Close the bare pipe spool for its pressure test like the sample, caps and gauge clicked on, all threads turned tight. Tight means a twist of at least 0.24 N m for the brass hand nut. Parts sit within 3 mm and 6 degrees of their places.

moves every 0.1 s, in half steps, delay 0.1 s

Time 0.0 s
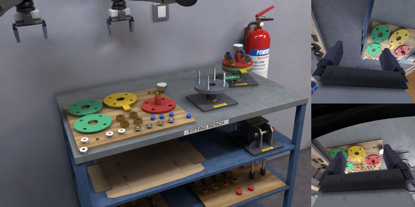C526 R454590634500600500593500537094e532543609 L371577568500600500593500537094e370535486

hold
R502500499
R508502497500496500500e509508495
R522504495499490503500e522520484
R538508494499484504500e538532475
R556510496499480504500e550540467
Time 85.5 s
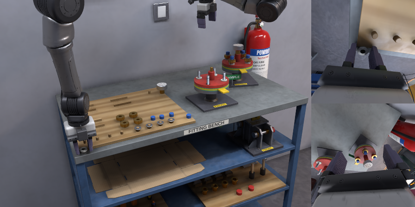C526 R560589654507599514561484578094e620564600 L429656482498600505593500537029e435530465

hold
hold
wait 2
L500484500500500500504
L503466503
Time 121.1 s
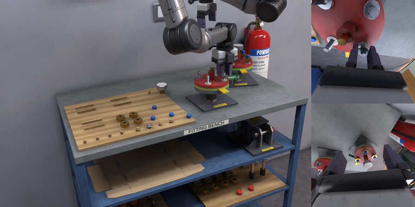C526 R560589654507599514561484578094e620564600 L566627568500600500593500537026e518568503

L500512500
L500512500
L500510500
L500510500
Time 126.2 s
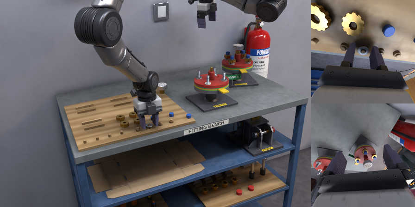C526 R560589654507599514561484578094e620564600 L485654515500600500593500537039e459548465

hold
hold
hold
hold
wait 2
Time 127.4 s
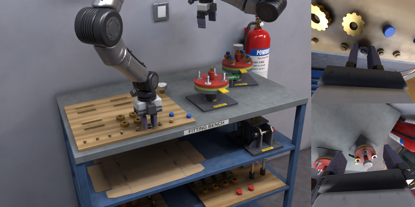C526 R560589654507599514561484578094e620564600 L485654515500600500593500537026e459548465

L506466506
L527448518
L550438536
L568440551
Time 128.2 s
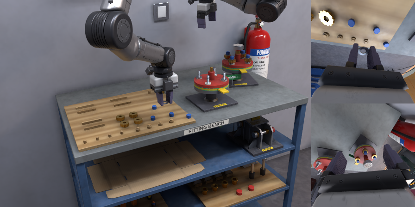C526 R560589654508599514561484578094e620564600 L504635528500600500593500537026e467552465

L583462559
L583464561
L582464561
L583468561e568532553
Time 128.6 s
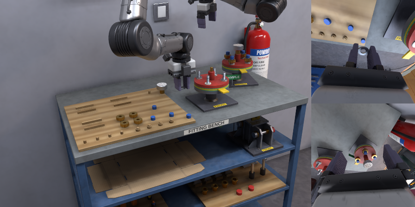C526 R560589654507599514561484578094e620564600 L521626541500600500593500537026e482560473

L583470561
L582476561
L578486556
L556504541
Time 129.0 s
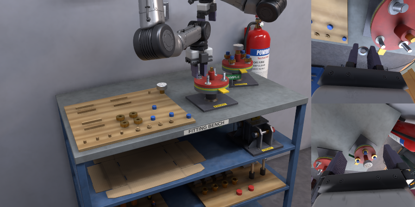C526 R560589654507599514561484578094e620564600 L540620555500600500593500537026e498566485

L530516522
L508516506
L503510501
hold
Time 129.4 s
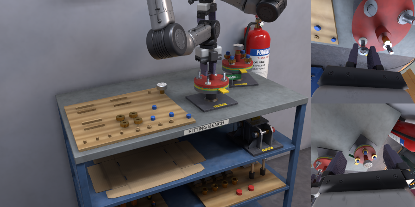C526 R560589654507599514561484578094e620564600 L548622561500600500593500537026e505568491

hold
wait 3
L499502498
L499504498
L499506498
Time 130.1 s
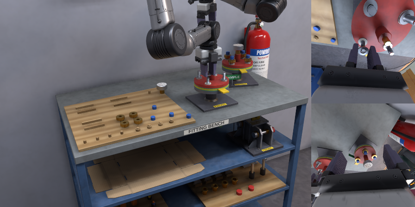C526 R560589654507599514561484578094e620564600 L548623561500600500593500537026e505568491

L500508500
L500510500
L501510502
L500510500
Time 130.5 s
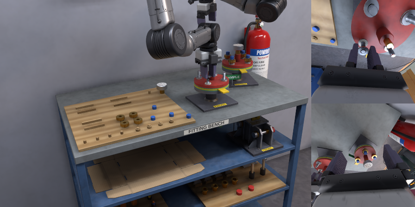C526 R560589654507599514561484578094e620564600 L548625560500600500593500537026e505568492

L500510500
L500512500
L500512500
L500510500
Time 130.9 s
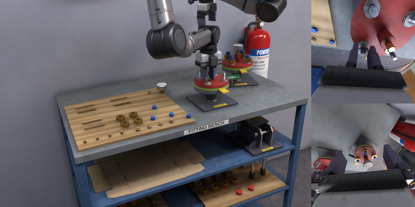C526 R560589654507599514561484578094e620564600 L548627560500600500593500537026e505568492

L500510500
L500512500
L500512500
L500510500
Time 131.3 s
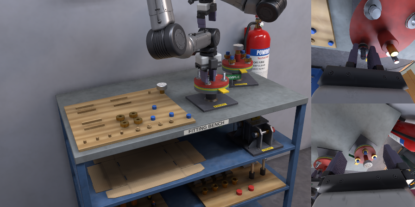C526 R560589654507599514561484578094e620564600 L548630560500600500593500537026e505568492

L500510500
L500510500
hold
hold
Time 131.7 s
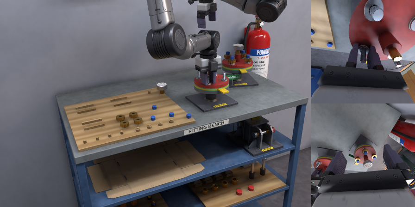C526 R560589654507599514561484578094e620564600 L548632560500600500593500537026e505568493

L500502500500500500510
hold
hold
hold
hold
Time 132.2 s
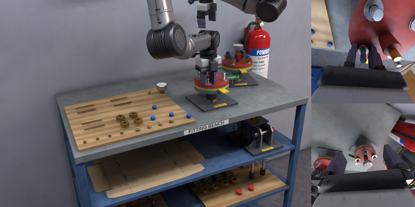C526 R560589654507599514561484578094e620564600 L548632560500600500593500537036e505568493

L500488500
L498472501500500500507e493500498
L493446498
L484420497500498500500
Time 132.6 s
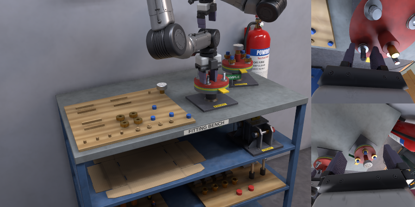C526 R560589654507599514561484578094e620564600 L548629560500600500593500537043e504568493

L467414490500496500500
L442424485500494500500
L419452478498492501500
L405484475498492501500e435488463
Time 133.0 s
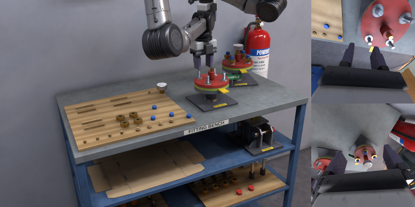C526 R560589654507599514561484578094e620564600 L540612559500600500592499540043e501567487

L400514472500492500500e424484462
L401530474501490502500e428480461
L405540475501490502500
L408548476500492500500
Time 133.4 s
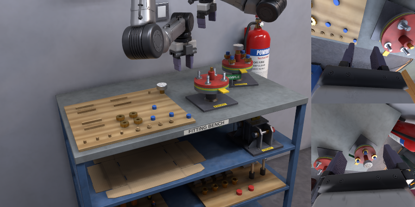C526 R560589654507599514561484578094e620564600 L519613553500600500589500546043e486563479

L408552476500492500500
L410552475500490500500
L411554475500490500500
L412556477500492500500
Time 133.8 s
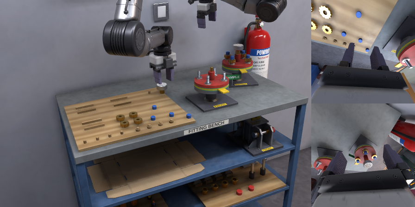C526 R560589654507599514561484578094e620564600 L499624548500600500585500552043e473558473

L415556478500492500500
L415558478500492500500
L422562480501494502500
L426566480501496502500
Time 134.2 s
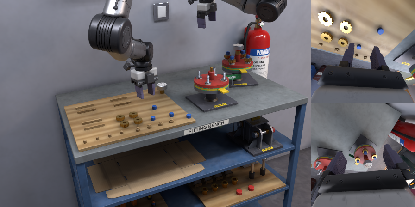C526 R560589654507599514561484578094e620564600 L480636543501600500582500557043e465555471

L449556485500496500500
L472542492
L491524497
L497510499
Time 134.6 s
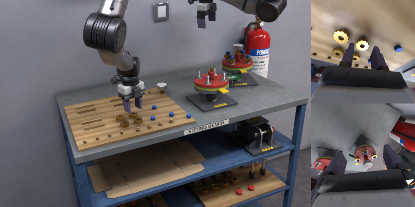C526 R560589654507599514561484578094e620564600 L469648540500600500580500560043e462555473

hold
hold
hold
hold
L502510499
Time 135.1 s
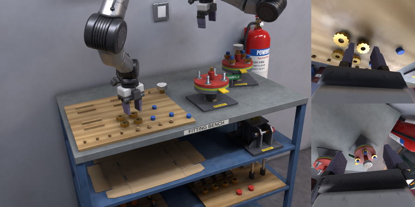C526 R560589654507599514561484578094e620564600 L468650540500600500580500559043e462555474

L502520499
L500522500
L500516500500498500500
L500508500
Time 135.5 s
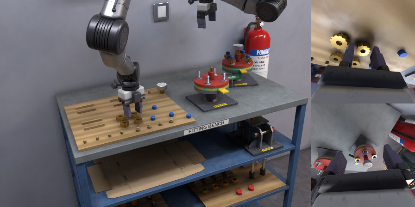C526 R560589654507599514561484578094e620564600 L468653539500600500580500559043e463556475

hold
hold
L500500500500500500477
hold
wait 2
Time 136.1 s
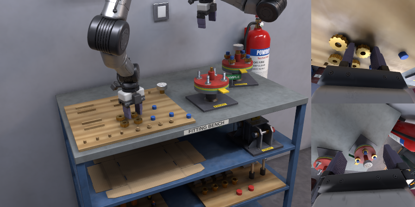C526 R560589654507599514561484578094e620564600 L468654539500600500580500560043e463557476

hold
hold
hold
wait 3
Le478496505
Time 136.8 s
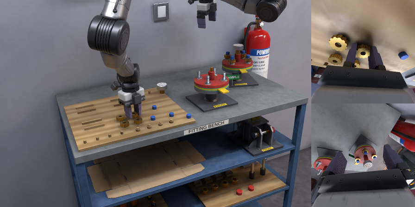C526 R560589654507599514561484578094e620564600 L468654539500600500580500560032e463557476

Le456490515
Le447486520
Le449486523
Le449486525
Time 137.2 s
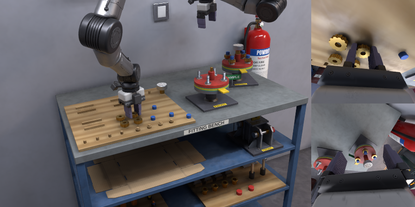C526 R560589654507599514561484578094e620564600 L468654539500600500580500560032e456555478

Le453486528
Le457486529
Le460486530
L500492500
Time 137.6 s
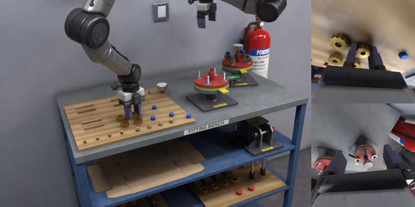C526 R560589654507599514561484578094e620564600 L468654539500600500580500560032e446552484

L500476500
L515456506500498500500
L539438521500490500500
L564434534500480500500
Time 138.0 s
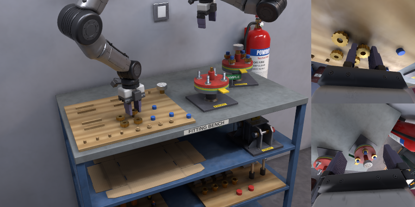C526 R560589654507599514561484578094e620564600 L469651539500600500580500560032e442549485

L582442542500472500500e535526503
L587450547500466500500
L590454548500462500500
L594458547500458500500
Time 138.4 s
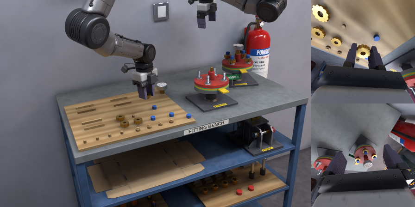C526 R560589654507599514561484578094e620564600 L483637547500600500569500573032e449554485

L594462549500456500500
L593462551500454500500e591542527
L594462549500454500500e596538529
L594464549500454500500e603532531
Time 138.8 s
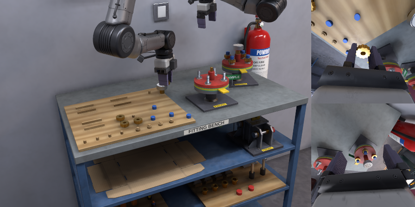C526 R560589654507599514561484578094e620564600 L503628558500600500542500591032e468564489

L594466549500454500500e610526533
L592466549500454500500e611518535
L594466549500456500500e610510539
L596470548500458500500e607504542
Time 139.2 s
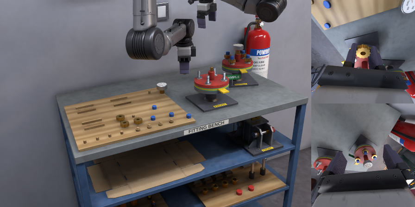C526 R560589654507599514561484578094e620564600 L526619570500600499503501600032e491570496

L599476549500460500500e604498546
L597486550500466500500e596490548
L592500549502472499500e573490556
L575516541502478499500e532496559
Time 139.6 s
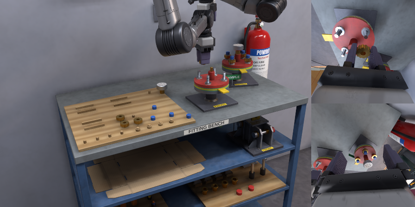C526 R560589654507599514561484578094e620564600 L548615580500600499473501596032e514569506

L543530522e502502544
L515530508500498500500e492502521
L502520499
L500508500
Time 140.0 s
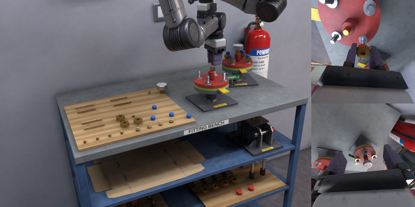C526 R560589654507599514561484578094e620564600 L559619586500600500464500593032e518569516

hold
hold
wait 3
L500502500
hold
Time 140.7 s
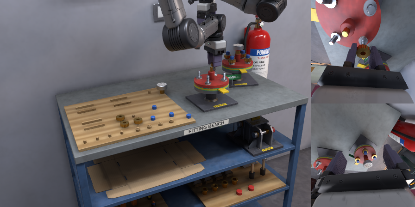C526 R560589654507599514561484578094e620564600 L559621586500600500464500593032e518569516

L500504500
L500506500
L500508500
L500510500
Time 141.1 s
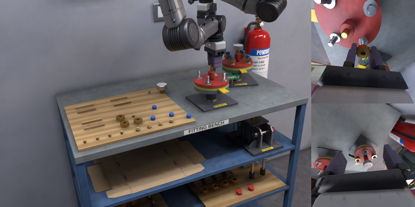C526 R560589654507599514561484578094e620564600 L559622586500600500464500593032e518569516

L500510500
L498510501
L498510501
L500512500
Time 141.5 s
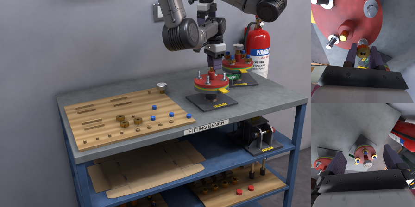C526 R560589654507599514561484578094e620564600 L558624586500600500464500593032e517569516

L500512500
L500510500
L500510500
L500510500
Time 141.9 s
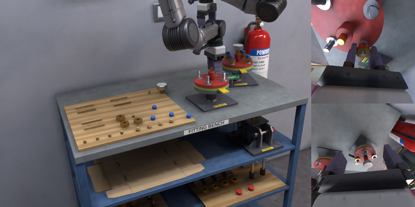C526 R560589654507599514561484578094e620564600 L558627586500600500464500593032e517569516

L500506500
hold
hold
L500502500500542500500
L500502500500586500500e447512532
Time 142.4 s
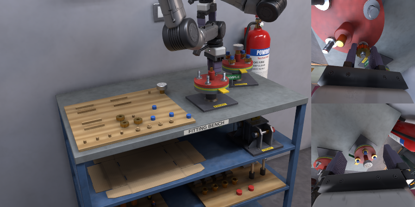C526 R560589654507599514561484578094e620564600 L558628586500600500464500593032e518569516

L500502500500602500500
L500502500500602500500e441506545
L500502500500604500500
L500502500500604500500
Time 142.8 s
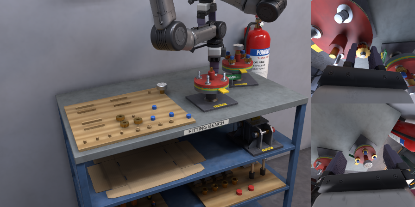C526 R560589654507599514561484578094e620564600 L558628586500600500531500595032e506571524

L500502500500604500500e450498552
L500502500500604500500
L500502500500604500500
L500502500500604500500e462486557
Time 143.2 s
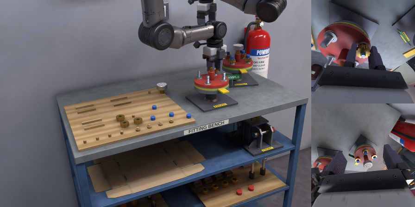C526 R560589654507599514561484578094e620564600 L558628586500600500584500554032e496570535

L500502500500602500500
L500502500500602500500
L500502500500604500500e473478559
L500502500500604500500
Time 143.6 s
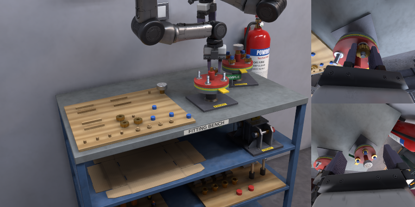C526 R560589654507599514561484578094e620564600 L558628586500600500596500471032e488567547

L500502500500604500500
L500502500500602500500
L500502500500602500500e488468559
L500502500500604500500
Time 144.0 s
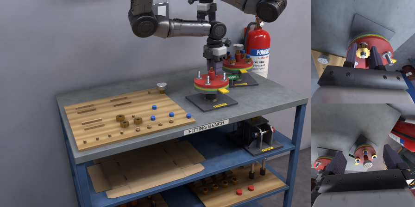C526 R560589654507599514561484578094e620564600 L558628586500600500548500412032e484562559

L500502500500604500500
L500502500500602500500
L500502500500602500500
L500502500500602500500e509460552
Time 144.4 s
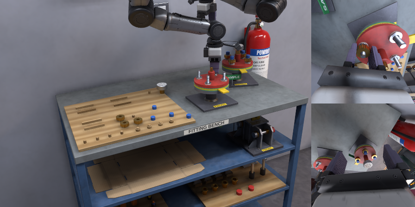C526 R560589654507599514561484578094e620564600 L558628586500600500473500404032e483554571

L500502500500604500500
L500502500500604500500e510476530
L500502500500602500500e503492509
L500504500500594500510e504494507
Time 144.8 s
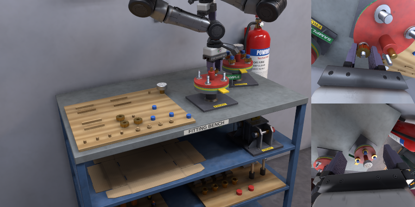C526 R560589654507599514561484578094e620564600 L558628586500600500414500450032e485547580

L500504500500560500509
hold
hold
L501500497500492500500
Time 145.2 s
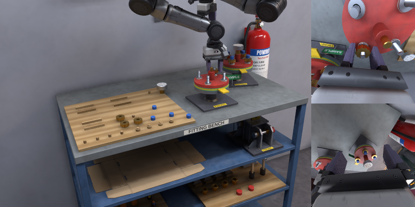C526 R560589654507599514561484578094e620564600 L558629586500600500400500493042e485546582

L502498499500456500500
L502498499500416500500
L500500500500396500500
L500502500500392500500
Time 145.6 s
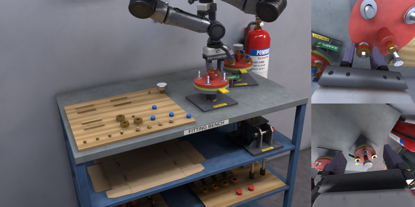C526 R560589654507599514561484578094e620564600 L559628586500600500408500462041e484549577

L500502500500392500500
L499500498500394500500
L500500500500394500500
L500500500500394500500
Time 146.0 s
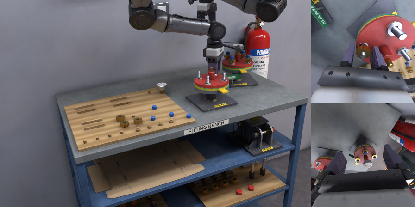C526 R560589654507599514561484578094e620564600 L559628586500600499464499407041e483558565

L500500500501394502500
L500500500501394502500e516526448
L500502500500392500500
L500502500500394500500
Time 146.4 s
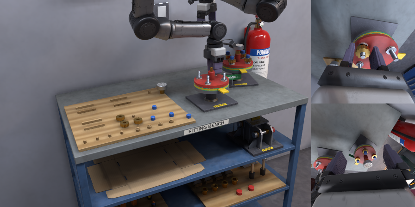C526 R560589654507599514561484578094e620564600 L559628586500600499542499409041e486564553

L499500498500394500500
L500500500503394501500
L500500500501394502500e535514448
L502500499500394500500
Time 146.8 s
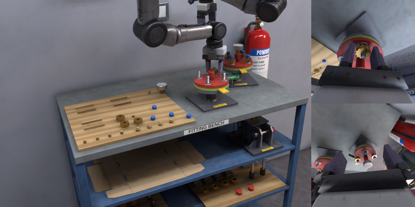C526 R560589654507599514561484578094e620564600 L558628586500600499591499459041e492569540

L501500502500394500500
L502500499500394500500
L502500499501396502500e548500454
L500500500501394502500
